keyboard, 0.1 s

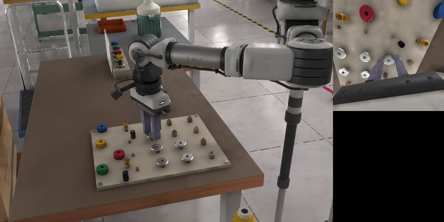R -61 504 859, 0 100 0, -58 0 81, 34. Base. Camera 527, -2 46 89, 100 4 0

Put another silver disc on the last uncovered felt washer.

> x11
